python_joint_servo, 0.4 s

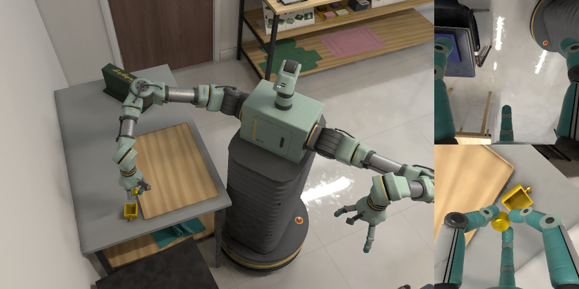R joints 116 54 -123 90 -101 89 -141, 525 -378 131, 5 3 -100, 82 -57 3, 22, tips 0 -20 147, 10 6 144, -21 14 147. L joints 147 79 -109 117 -134 161 -119, 300 427 309, 0 0 -100, 0 -100 0, 142, tips 0 82 147, 71 -41 147, -71 -41 147. Torso joints 287. Base. Camera 1041 306 1467, -53 -31 -79, -52 86 1
right.servo_j([2.020, 0.948, -2.152, 1.578, -1.769, 1.553, -2.466])
right.gripper.move(0.022)
right.move_thumb(0.000, -0.020, 0.147)
right.move_index(0.010, 0.006, 0.144)
right.move_middle(-0.021, 0.014, 0.147)
left.servo_j([2.565, 1.382, -1.910, 2.037, -2.337, 2.806, -2.073])
left.gripper.move(0.142)
left.move_thumb(0.000, 0.082, 0.147)
left.move_index(0.071, -0.041, 0.147)
left.move_middle(-0.071, -0.041, 0.147)
torso.move(0.287)
base.move(0.000, 0.000, 0.000)

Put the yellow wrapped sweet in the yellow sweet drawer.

right.servo_j([1.824, 0.887, -2.127, 1.394, -1.730, 1.398, -2.671])
right.gripper.move(0.007)
right.move_thumb(0.000, -0.013, 0.145)
right.move_middle(-0.014, 0.004, 0.143)
left.servo_j([2.569, 1.383, -1.911, 2.039, -2.339, 2.810, -2.075])
